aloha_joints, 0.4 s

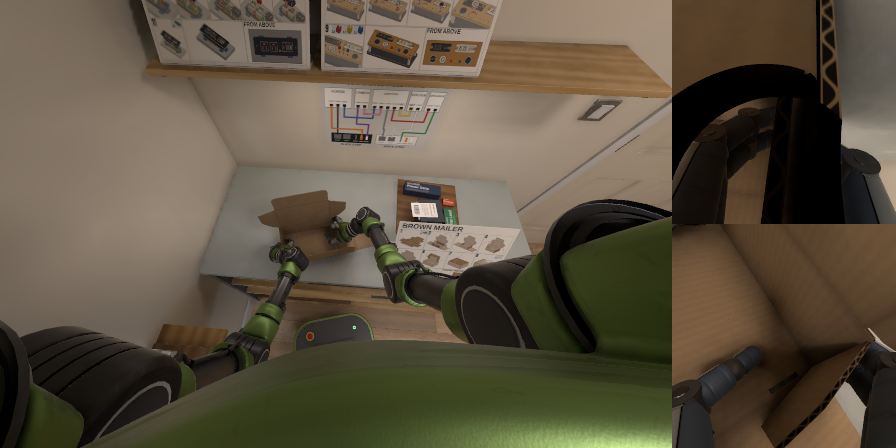R joints -1 13 53 46 -80 -12, 557 -61 26, 54 55 -63, 84 -43 34, 54, tips 0 -28 143, 12 43 146, -12 43 147. L joints -25 -3 73 -58 -68 -25, 523 150 25, 67 -1 -74, -2 100 -4, 5, tips 0 11 145, 12 -10 145, -12 -12 145. Torso joints 759. Base. Camera 88 -12 966, 46 -8 -88, -18 -98 0
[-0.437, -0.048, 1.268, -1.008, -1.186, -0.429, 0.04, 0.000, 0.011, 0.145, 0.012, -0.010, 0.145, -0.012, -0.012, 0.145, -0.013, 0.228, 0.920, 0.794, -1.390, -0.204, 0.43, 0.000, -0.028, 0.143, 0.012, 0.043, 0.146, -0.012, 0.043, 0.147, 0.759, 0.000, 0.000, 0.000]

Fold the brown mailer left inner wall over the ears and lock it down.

[-0.472, -0.026, 1.134, -1.124, -1.161, -0.247, 0.00, 0.000, 0.001, 0.141, 0.012, -0.005, 0.143, -0.012, -0.011, 0.145, -0.025, 0.226, 0.902, 0.787, -1.354, -0.207, 0.46, 0.000, -0.037, 0.145, 0.012, 0.038, 0.146, -0.012, 0.038, 0.147, 0.756, 0.000, 0.000, 0.000]
